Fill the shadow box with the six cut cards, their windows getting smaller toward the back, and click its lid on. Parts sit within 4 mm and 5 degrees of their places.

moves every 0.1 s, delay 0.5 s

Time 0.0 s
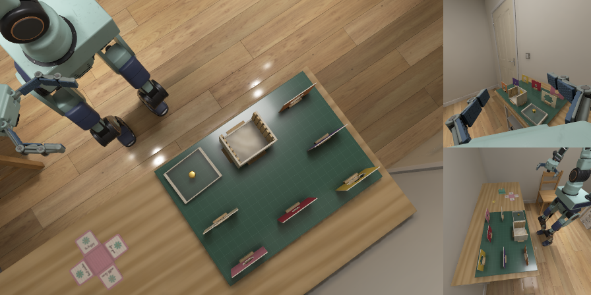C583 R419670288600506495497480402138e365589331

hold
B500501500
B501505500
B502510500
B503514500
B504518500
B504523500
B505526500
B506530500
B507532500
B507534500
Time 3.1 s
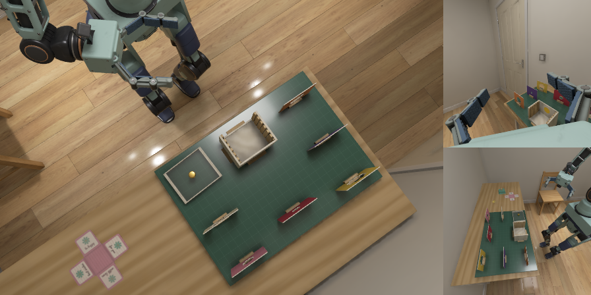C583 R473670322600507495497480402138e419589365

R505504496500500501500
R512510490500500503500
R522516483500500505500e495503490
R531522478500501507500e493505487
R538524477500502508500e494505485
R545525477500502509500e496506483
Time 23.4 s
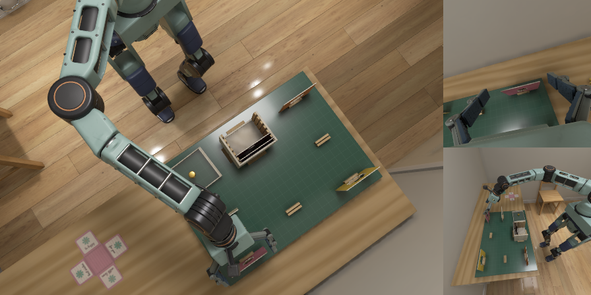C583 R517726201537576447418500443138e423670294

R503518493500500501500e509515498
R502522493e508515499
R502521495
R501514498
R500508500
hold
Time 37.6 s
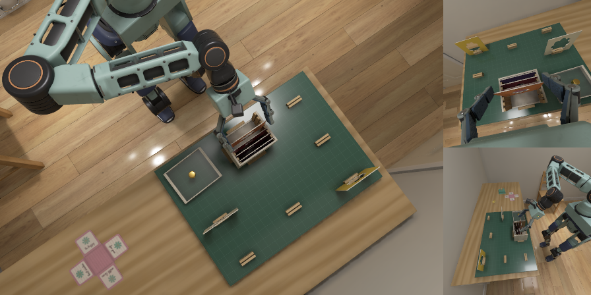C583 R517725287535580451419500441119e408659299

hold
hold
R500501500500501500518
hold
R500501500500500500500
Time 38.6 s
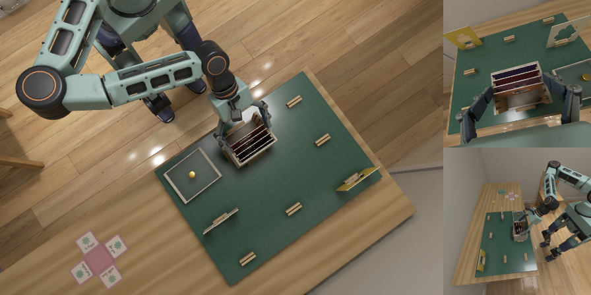C583 R517736287535580451419500442126e409666297

R502484499
R509478497
R519476494
R531480490e529492494
R541487487e537500491
R546494485500500499500
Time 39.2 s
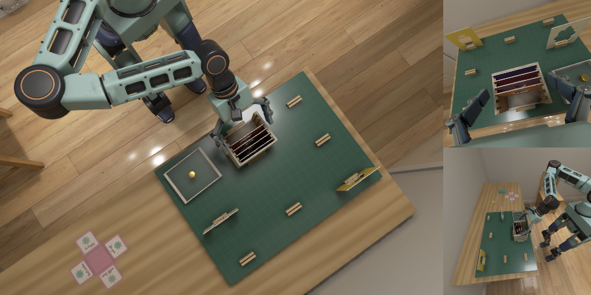C583 R517733287535580451419500442137e409665297

R548497484
R549499483499500499500e544506496
R549500483
R549501484499500499500
R548500484
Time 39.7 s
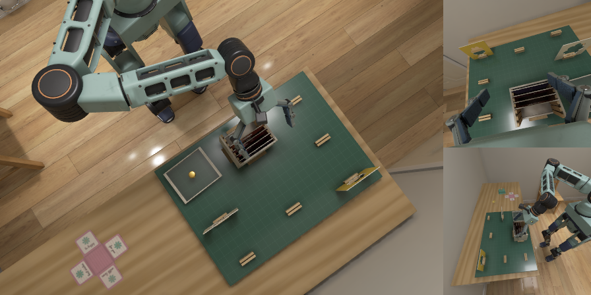C583 R532724282535580451419500442137e421660295

R548501484499500498500e541510505
R549501483
R549501483
R547501484
R544503485
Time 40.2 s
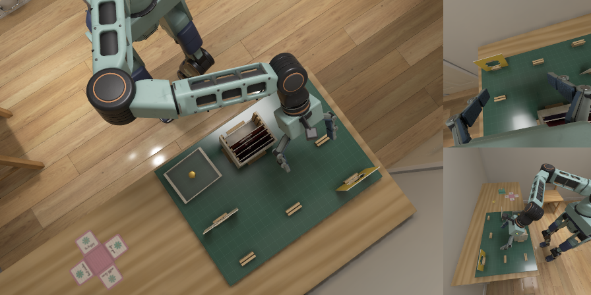C583 R559723273535579450418499442137e446661294

R539504486
R528507489
R516509493
R507506496
R502502499499500499500
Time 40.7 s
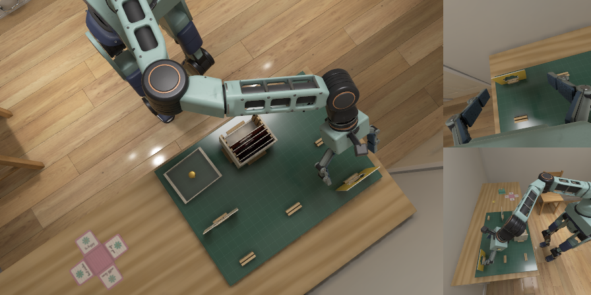C583 R586723264535579450418500442137e471665300

R500500500e500503499
Re499504499
hold
hold
hold
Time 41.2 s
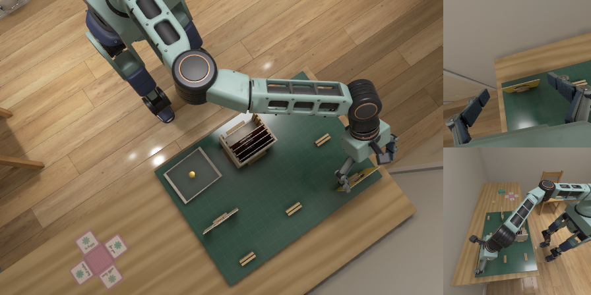C583 R597726260536578449418500442137e485668307

R502505496
R503510492
R504517491499500500500
R504521491
R503519494499500500500
R501515497
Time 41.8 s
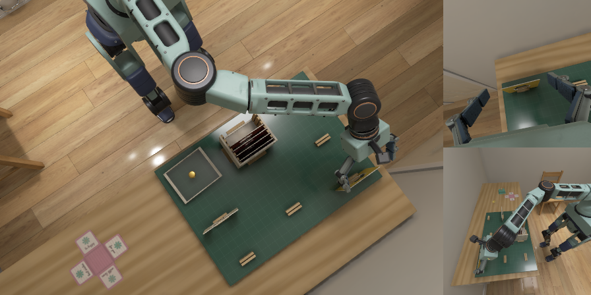C583 R597726260536578449418500442137e484669307

R500508500
hold
R500500500
R500500500500500500480
hold
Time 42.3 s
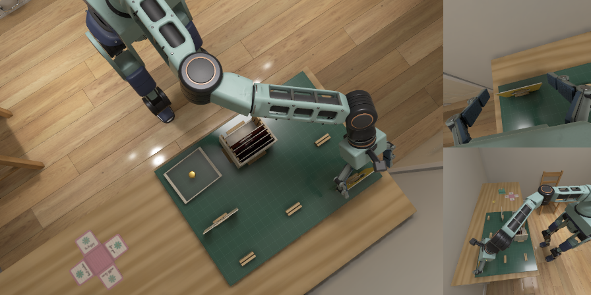C583 R599735256536578448418499442137e487674308

hold
hold
hold
hold
hold
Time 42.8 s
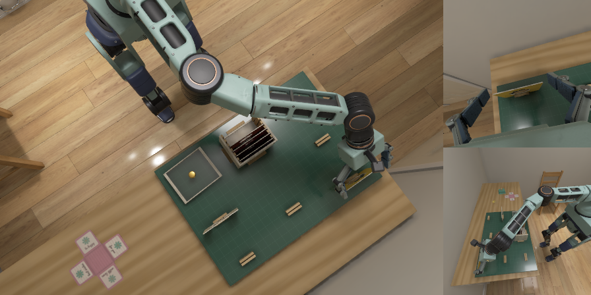C583 R599737256536577448418499442137e488675308

hold
R500491500
R500481500
R496468501
R491459504
R480458508e479477489
R469461513e467480484
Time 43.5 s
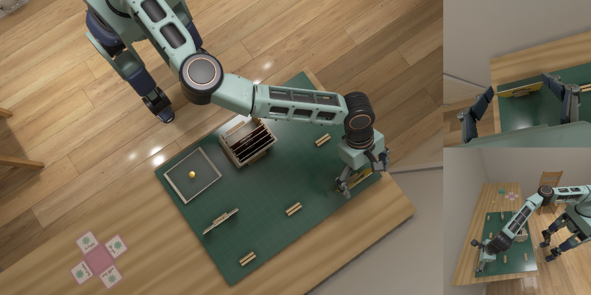C583 R599737256536577448418499442119e487675308

R460470516e460479483
R455476518e454481484
R452484519501500501500
R450490520
R450494520
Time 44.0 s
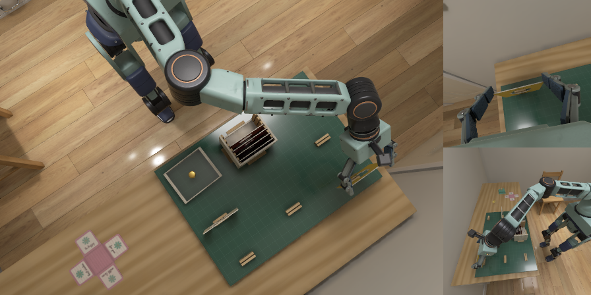C583 R593718259536577448418499442119e482665305

R449497520e454494494
R449500521
R449501521
R450501520e456496502
R449501520e455498504
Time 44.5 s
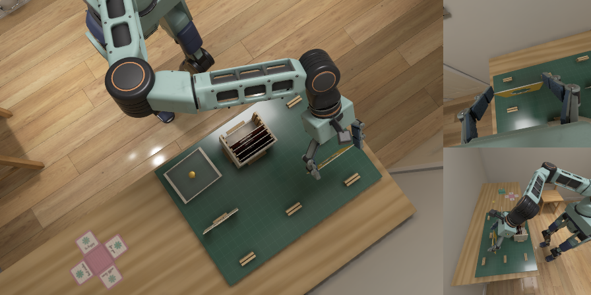C583 R567708269536577448419499442119e457655297

R450501520e456497507
R451501520e456498510
R456503518e460499511
R464506515e467501510
R478510509e481504506
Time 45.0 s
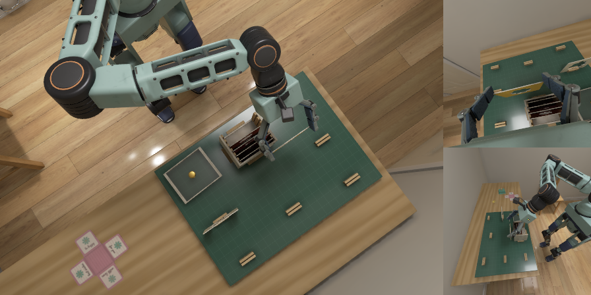C583 R539707280536577448419500442119e431652296

R490512504e492508501
R497509501
R499504500501500501500
hold
hold
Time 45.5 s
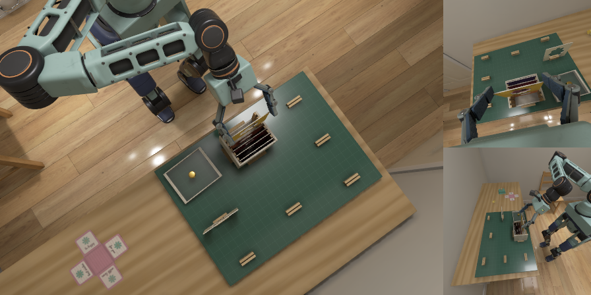C583 R516709290536578449418500442119e408652300

hold
hold
hold
R501502500
R501505500499500499500
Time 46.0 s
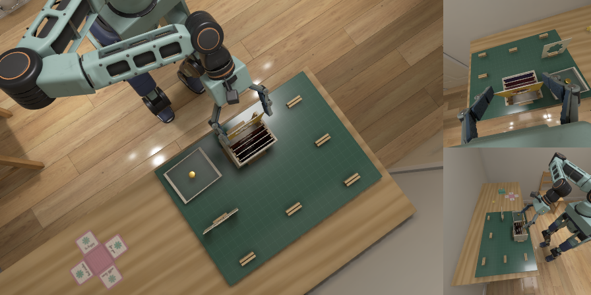C583 R514712290536579449418500442119e406654301

R501507500
R500507500
R500511500
R500515500
R500522500
R499529500e503519496
R500531500
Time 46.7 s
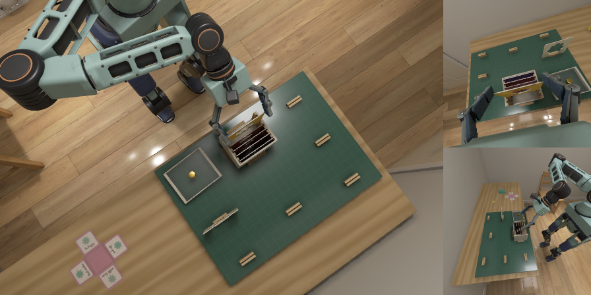C583 R515714291536578449418500442119e406655300

R500529500
R500523500
R500516500500500500497
R500509500
R500504499
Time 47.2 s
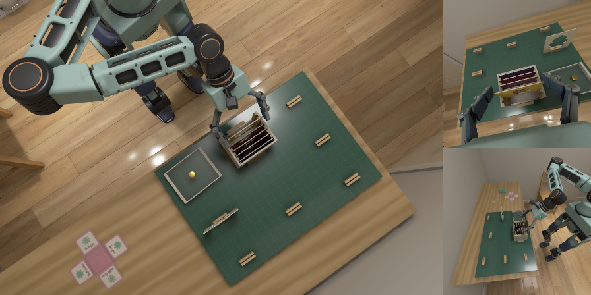C583 R515726291536578449418500442119e407660299

R500502499
hold
hold
hold
hold
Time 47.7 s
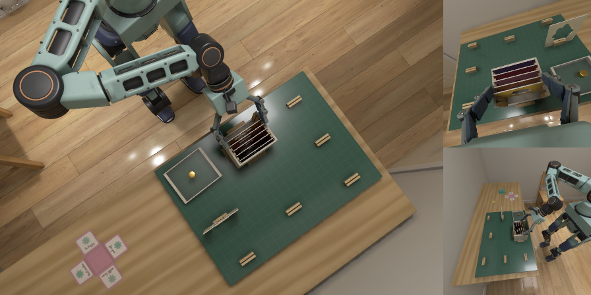C583 R515735291536578449419500442119e408666298

R500501499500501500519
hold
hold
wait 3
R500495500
R499488500
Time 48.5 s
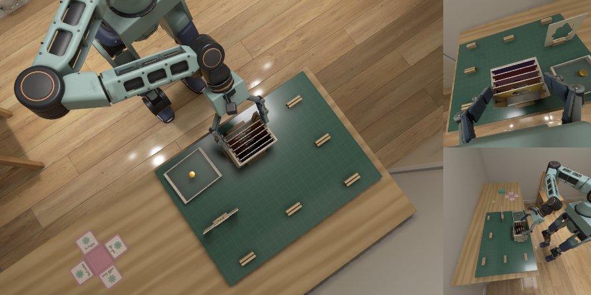C583 R515736290536578449418500443131e408667298

R497481495e494490504
R495475485e487487507
R492477473e481489509
R489484461501499500500e477494511
R486492454e478499511
